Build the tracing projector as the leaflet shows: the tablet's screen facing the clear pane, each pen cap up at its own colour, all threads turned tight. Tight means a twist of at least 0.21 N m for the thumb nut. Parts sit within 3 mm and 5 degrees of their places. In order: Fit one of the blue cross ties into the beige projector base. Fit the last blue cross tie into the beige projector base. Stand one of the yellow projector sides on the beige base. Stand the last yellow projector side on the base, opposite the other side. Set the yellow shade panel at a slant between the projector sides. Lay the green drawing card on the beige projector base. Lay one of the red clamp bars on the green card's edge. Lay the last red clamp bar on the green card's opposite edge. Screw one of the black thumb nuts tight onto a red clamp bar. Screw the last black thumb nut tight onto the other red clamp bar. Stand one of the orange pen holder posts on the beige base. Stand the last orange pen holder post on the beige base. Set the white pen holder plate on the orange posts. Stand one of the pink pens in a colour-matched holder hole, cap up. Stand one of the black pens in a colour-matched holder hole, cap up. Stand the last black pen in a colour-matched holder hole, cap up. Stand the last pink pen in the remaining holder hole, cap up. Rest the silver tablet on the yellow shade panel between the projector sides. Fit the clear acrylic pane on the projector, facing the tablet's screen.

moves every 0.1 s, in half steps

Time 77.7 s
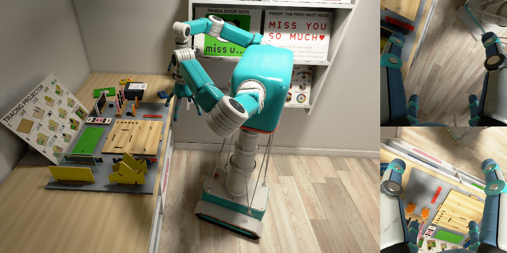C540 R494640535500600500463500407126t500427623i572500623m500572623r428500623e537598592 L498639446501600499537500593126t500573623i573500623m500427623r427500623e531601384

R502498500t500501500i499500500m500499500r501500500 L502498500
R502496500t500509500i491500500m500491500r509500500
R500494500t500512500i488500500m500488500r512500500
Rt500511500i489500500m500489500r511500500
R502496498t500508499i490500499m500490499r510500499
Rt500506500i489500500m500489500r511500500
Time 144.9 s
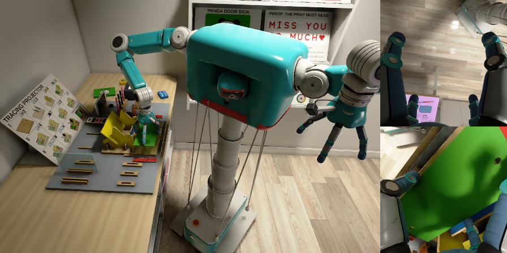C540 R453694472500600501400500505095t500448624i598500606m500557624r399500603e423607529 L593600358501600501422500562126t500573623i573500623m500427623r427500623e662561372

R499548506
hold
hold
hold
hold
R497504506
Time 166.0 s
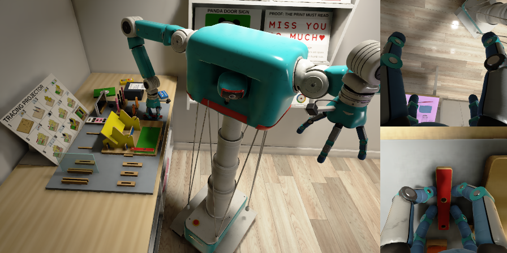C540 R452708527498600499426498433030t500479624i523500623m500522624r478500623e433590553 L593600358501600501422500562126t500573623i573500623m500427623r427500623e662561372

R500500500t500505498i493500497m500492497r507500497
Rt500512494i483500492m500482491r516500492
Rt500519490i475500485m500474485r525500485
hold
Ri477500487
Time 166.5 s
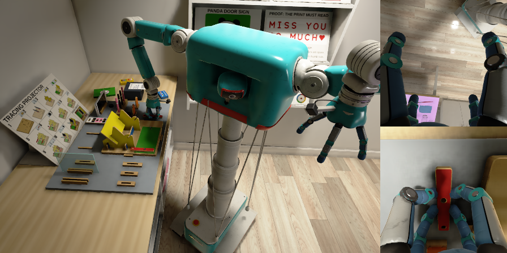C540 R452708527498600499426498433025t500481622i519500622m500520622r481500622e433591553 L593600358501600501422500562126t500573623i573500623m500427623r427500623e662561372

Rr523500487
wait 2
R502480500
R505462495
R509460477
R511466455
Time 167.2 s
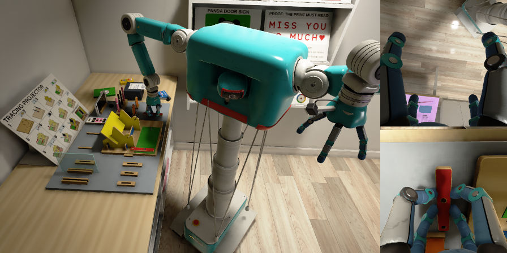C540 R453703525498600499426498433025t500481622i519500622m500520622r481500622e433586554 L593600358501600501422500562126t500573623i573500623m500427623r427500623e662561372

R507470424
R500470401500500498500
R491474394
R487482406500498498500
R488496434500498498500
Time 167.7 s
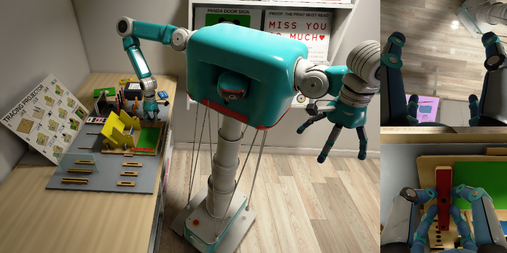C540 R453696501500600500426499432025t500481622i519500622m500520622r481500622e429591546 L593600357501600501422500562126t500573623i573500623m500427623r427500623e662561372

R491506461
R494506483
R499502494
hold
hold
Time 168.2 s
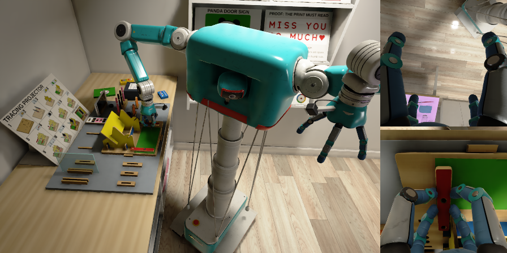C540 R451697495500600499427500432025t500481622i519500622m500520622r481500622e427595543 L593600357501600501422500562126t500573623i573500623m500427623r427500623e662561372

hold
R502500498502502502500
R502504496506502503500
R502508496
R500510498
R500510502
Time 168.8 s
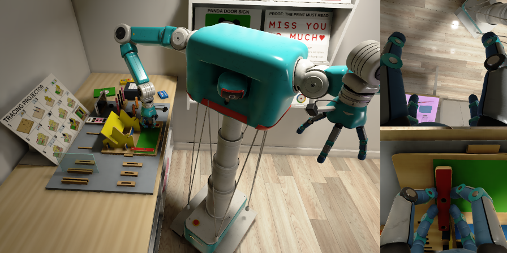C540 R452699495499600502426501433025t500481622i519500622m500520622r481500622e426598541 L593600357501600501422500562126t500573623i573500623m500427623r427500623e662561372

R502510500
R502508500e497506492
R500508500
R500510500
R502510502
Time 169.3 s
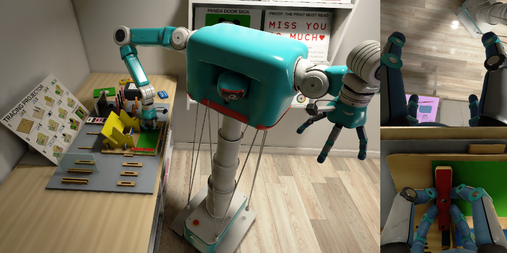C540 R451702494499600502426501433025t500481622i519500622m500519622r481500622e426600540 L593600357501600501422500562126t500573623i573500623m500427623r427500623e662561372

R502508502
R502506500
hold
hold
Rt500516492i479500489m499478488r522500488
Rt500508496i489500495m500489495r511500495
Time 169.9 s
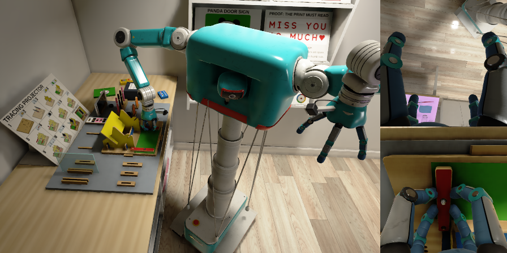C540 R452704495499600502426501433025t500481622i519500622m500520622r481500622e426601539 L593600357501600501422500562126t500573623i573500623m500427623r427500623e662561372

R500496500t500499500i500500501m500500501r500500501
Rt500498500i501500500m500501500r499500500
Rt500497500i502500500m500502500r498500500
Rt500497499i503500499m500503499r497500499
Rt500495500i506500500m500505500r494500500
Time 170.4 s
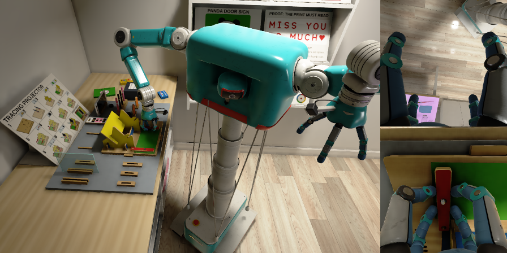C540 R452704495499600502426501433033t500476622i523500622m500523623r477500623e426601539 L593600357501600501422500562126t500573623i573500623m500427623r427500623e662561372

R500498502t500494500i507500500m500506500r493500500
Rt500496501i505500501r495500501
Rr498500500
R502490500m500501500
R502484500
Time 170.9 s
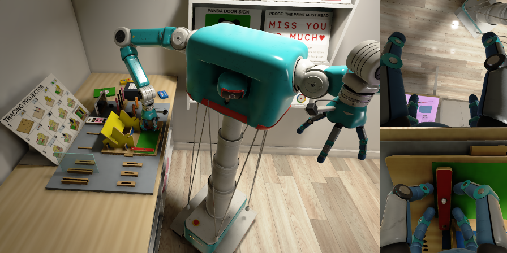C540 R452703495499600502426501433043t500472623i528500623m500528623r472500623e426600540 L593600357501600501422500562126t500573623i573500623m500427623r427500623e662561372

R500480500
R500478500
R500480500
R500484500
R500490500
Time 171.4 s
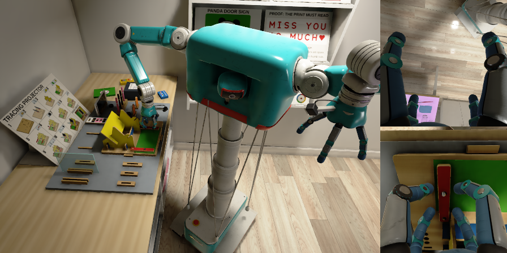C540 R452698495499600502426501433043t500472623i528500623m500528623r472500623e426597541 L593600357501600501422500562126t500573623i573500623m500427623r427500623e662561372

hold
R500498500
hold
R502496502t500495500i505500500m500505500r495500500
R513486512t500487500i513500500m500513500r486500500
R521476525t500479500i521500500m500521500r479500500
R517474544t500475500i525500500m500525500r474500500
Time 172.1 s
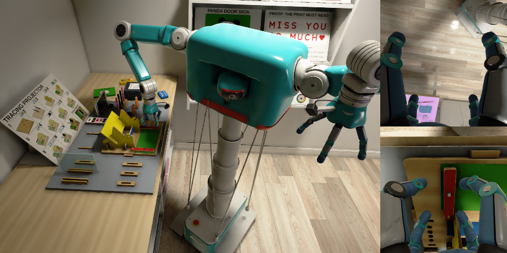C540 R454695498499600502426501433073t500456624i542500624m500542623r458500623e427595543 L593600357501600501422500562126t500573623i573500623m500427623r427500623e662561372

R505474563500496500500r481500500
R485474575498490500500
R468474579498484498500
R456476579498480498500m500502500
R449478574498480498500
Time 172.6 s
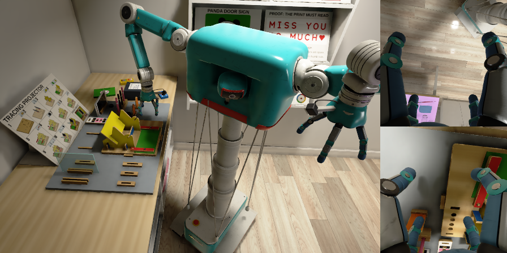C540 R447689518500600500435500424101t500442623i557500623m500557623r443500623e434576553 L593600358501600501422500562126t500573623i573500623m500427623r427500623e662561372

R445480572500482498500
R441482569500484500500
R437486569500490500500
R438492567
R436498561500498500500
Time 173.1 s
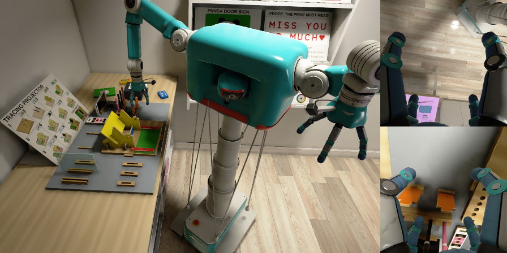C540 R431686536500600500442500418102t500442623i557500623m500558623r443500623e441564555 L593600358501600501422500562126t500573623i573500623m500427623r427500623e662561372

R439506557
R455516541
R473524523
R489532511
R498534504
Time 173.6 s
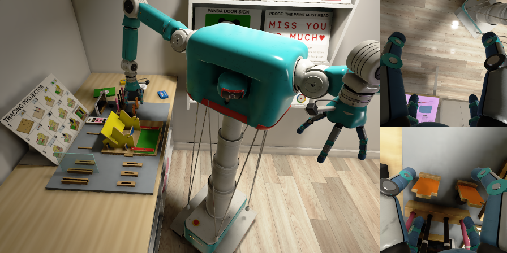C540 R422693544500600500443500418102t500442623i557500623m500558623r443500623e438568555 L593600358501600501422500562126t500573623i573500623m500427623r427500623e662561372

R502522502
hold
hold
R500498500
R496506498498498500500
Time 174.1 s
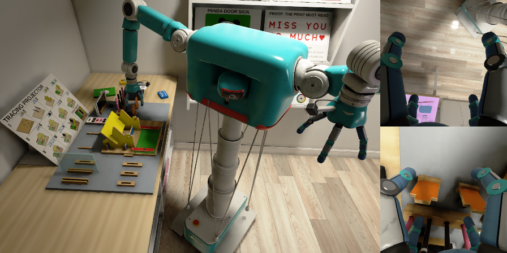C540 R422695544500600500443500418102t500442623i557500623m500558623r443500623e437571555 L593600357501600501422500562126t500573623i573500623m500427623r427500623e662561372

R495516493
R497528496498498500500
R498536498
R500536500
R500530500
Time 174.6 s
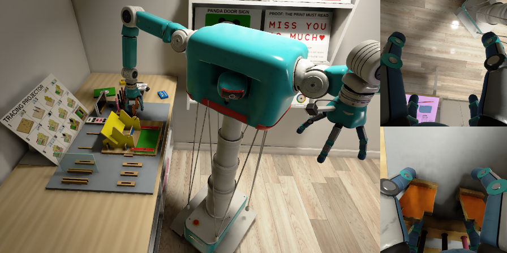C540 R422703543500600498444499417102t500442623i557500623m500558623r443500623e435579554 L593600358501600501422500562126t500573623i573500623m500427623r427500623e662561372

R502522502
R500514502
hold
R500504500
hold
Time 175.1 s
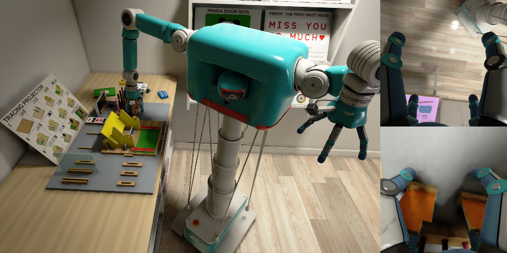C540 R421706543499600498444498417102t500442623i557500623m500558623r443500623e434582554 L593600357501600501422500562126t500573623i573500623m500427623r427500623e662561372

hold
R503502510
R506500521
R509500527
R509498527m500496501
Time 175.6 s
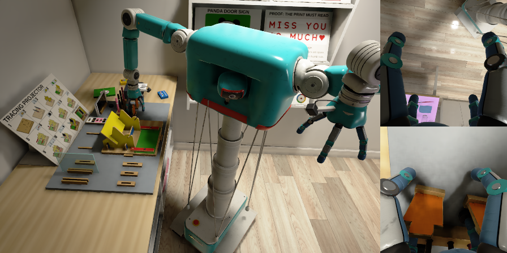C540 R423706547499600498444498417106t500442623i557500623m500561622r443500623e435581554 L593600357501600501422500562126t500573623i573500623m500427623r427500623e662561372

R509498529
R509500527m500495502
R509500525m500495501
R511500525
R516500518m500494501
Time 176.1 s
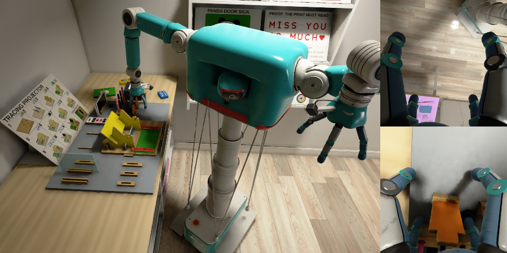C540 R425706553499600498444498417103t500442623i557500623m500559623r443500623e435581555 L593600357501600501422500562126t500573623i573500623m500427623r427500623e662561372

R521500507m500494501
R524500499
R524500499
R526500499
R528500499
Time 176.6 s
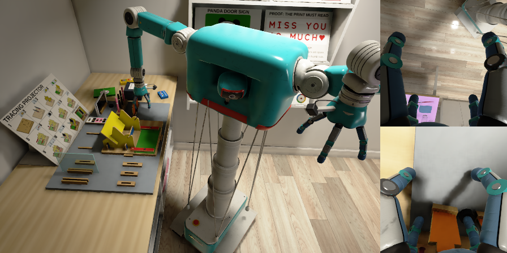C540 R431706553500600498444498417101t500442623i557500623m500557623r443500623e437580557 L593600357501600501422500562126t500573623i573500623m500427623r427500623e662561372

R528500499
R526500499
R526500499
R526500499500500500500m500498500
hold
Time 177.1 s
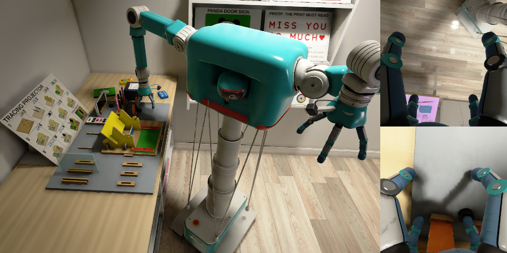C540 R437706553499600498444498417101t500442623i557500623m500557623r443500623e440580561 L593600357501600501422500562126t500573623i573500623m500427623r427500623e662561372

R508498499
R504488498
R502476500
R502480500m500500501
Rm500501500
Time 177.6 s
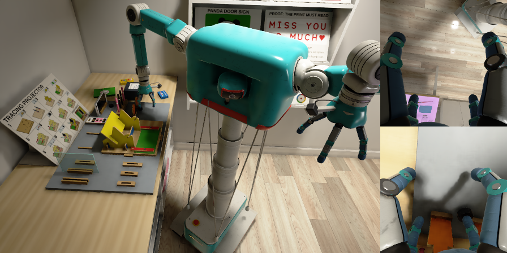C540 R438703553500600498444498417100t500442623i557500623m500555624r443500623e440577560 L593600357501600501422500562126t500573623i573500623m500427623r427500623e662561372

R500498500
Rm500501500
Rm500502500
hold
Rm500502499
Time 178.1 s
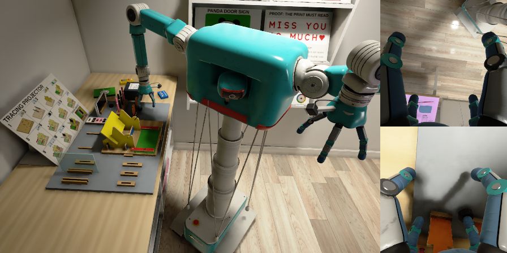C540 R438703553500600498444498417102t500442623i557500623m500557624r443500623e440577560 L593600357501600501422500562126t500573623i573500623m500427623r427500623e662561372

hold
Rt500505500i497500500m500502500r504500500
R500502496t500512500i489500500m500501500r512500500
R501508492t500512500i489500500r512500500
R503510492i489500500r512500500
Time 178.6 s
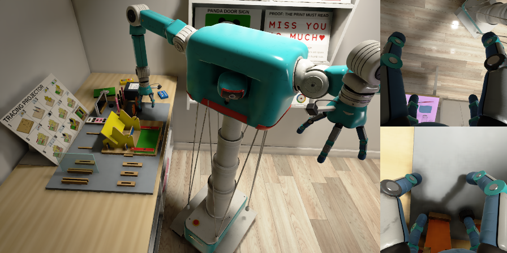C540 R438704552500600498444498417092t500453624i548500623m500559623r453500623e440578560 L593600357501600501422500562126t500573623i573500623m500427623r427500623e662561372

R503508492t500504500i490500500r505500500
R501504494t500503500i495500500r505500500
R501502494t500504500i495500500r504500500
Rt500505500
Rt500498500i493500499m500492501r506500499
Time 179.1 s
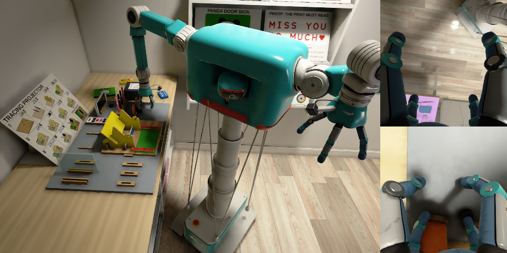C540 R438705551499600498444498417085t500459624i540500623m500558623r459500623e440580561 L593600358501600501422500562126t500573623i573500623m500427623r427500623e662561372

Rt500503499i484500496m500482500r515500497
Rt500510497i475500492m500471498r524500493
Rt500513497i478500492m500472497r522500493
Rt500499501i512500503m500495500r489500503
R502494500t500494502r481500505
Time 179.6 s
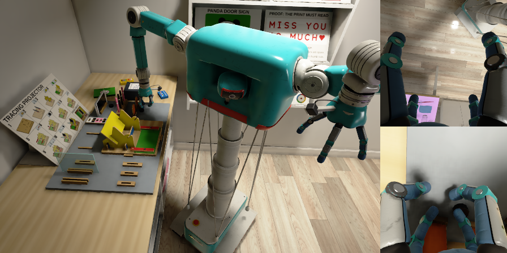C540 R438705551500600498444498417055t500465622i525500620m500533622r474500621e440580561 L593600358501600501422500562126t500573623i573500623m500427623r427500623e662561372

R500488500
R500484500
R500482500i504500500m500502500
R500486500
hold
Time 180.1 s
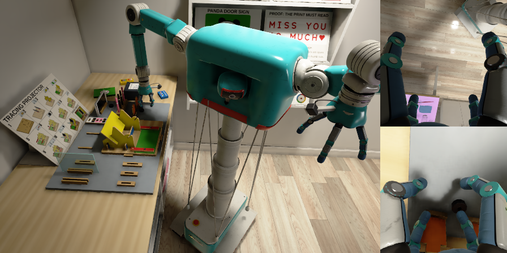C540 R438702550500600498444498417065t500460623i539500623m500539623r460500623e440577560 L593600358501600501422500562126t500573623i573500623m500427623r427500623e662561372

hold
hold
R502472500500498500500t500509500i492500500m500491500r508500500
R504448498500492500500t500512500i488500500m500488500r512500500
R507446491500470500500t500512500i488500500m500488500r512500500
R508458485502448500500t500502500i497500500m500497500r503500500
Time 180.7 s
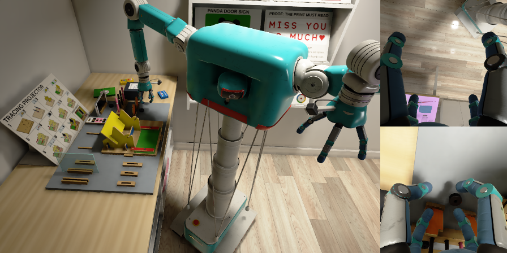C540 R439694550500600499452499412046t500471623i531500623m500530623r470500623e439569555 L593600357501600501422500562126t500573623i573500623m500427623r427500623e662561372

R504476480502438500500t500507498i491500498m500490497r509500498
R501492476500440500500t500504500i497500500m500496500r503500500
R491504477500444498500t500505498i493500498m500493498r507500498
R481514478500450498500t500500501i500500501m500500501r500500501
R466520484500468500500t500504499i494500499m500494499r506500499
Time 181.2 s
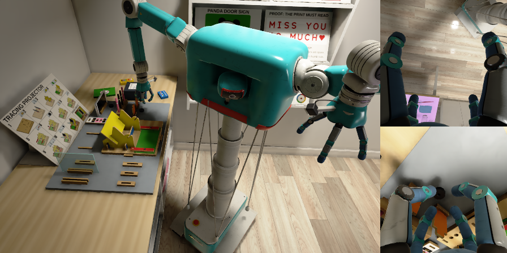C540 R437693544500600500503500400033t500476622i524500622m500523622r476500622e438568554 L593600357501600501422500562126t500573623i573500623m500427623r427500623e662561372

R457522487t500510497i486500495m500486495r514500495
R471514490500496500500t500501500i498500500m500498500r502500500
Rt500496502i504500502m500505502r496500502
R498498500
hold
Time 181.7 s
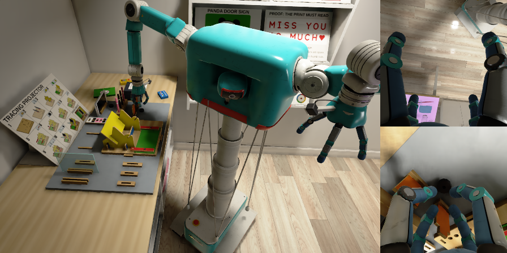C540 R431696541500600500509500400031t500477623i522500623m500521623r478500623e439573558 L593600357501600501422500562126t500573623i573500623m500427623r427500623e662561372

R500498502t500499500
hold
R502490500m500501500
R502482500
R500476500
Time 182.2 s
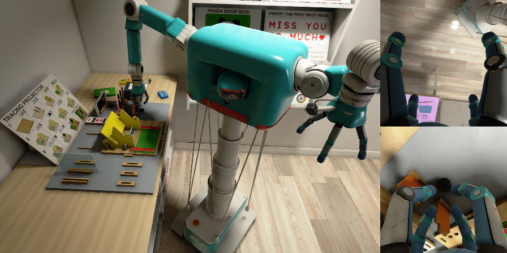C540 R431695541500600500509500400034t500476623i524500623m500524623r476500623e439571556 L593600358501600501422500562126t500573623i573500623m500427623r427500623e662561372

R500472500
R500474500
R502480500
R502488500
hold
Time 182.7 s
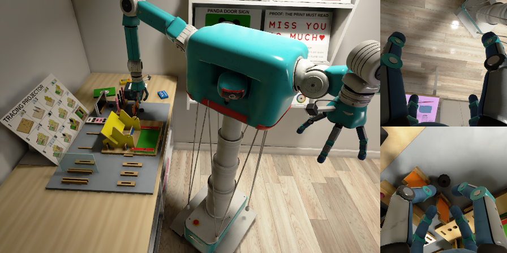C540 R431690541500600500509500400035t500476623i524500623m500524623r476500623e437565550 L593600357501600501422500562126t500573623i573500623m500427623r427500623e662561372

hold
hold
R500498502
hold
R498498502
R498496502e503500506
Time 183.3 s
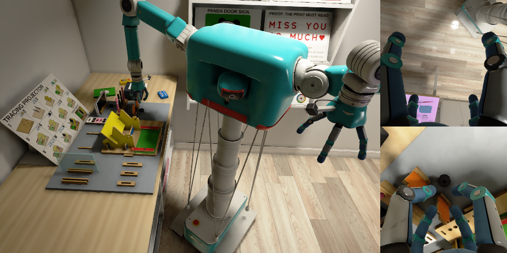C540 R431690542500600500509500400035t500476623i524500623m500524623r476500623e437564550 L593600358501600501422500562126t500573623i573500623m500427623r427500623e662561372

R498496504502500502500e505500509
R498496504e505500509
R497496506e505500509
R498496504e505500509
Re505502509
